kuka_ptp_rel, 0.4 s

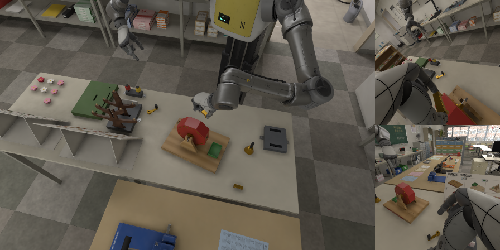R joints 75 102 -93 123 141 -27 -15, 474 -341 328, -24 52 -82, 91 42 0, 51, tips 11 5 134, 16 97 135, 7 47 80, -11 43 71. L joints 53 51 -42 107 100 -78 -40, 584 146 311, -2 0 -100, 15 99 0, 23, tips 14 -24 134, 17 -78 135, 7 -48 68, -11 -47 60. Torso joints 875. Camera 1058 410 1039, -44 -32 -84, -60 80 0

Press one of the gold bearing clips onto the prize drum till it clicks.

R: PTP_REL {A1 0.00, A2 0.08, A3 -0.04, A4 0.17, A5 -0.10, A6 0.12, A7 0.05}
R: GRIP(50.6)
L: PTP_REL {A1 -2.46, A2 -7.83, A3 -5.03, A4 -11.05, A5 -12.58, A6 9.30, A7 5.09}
L: GRIP(7.8)
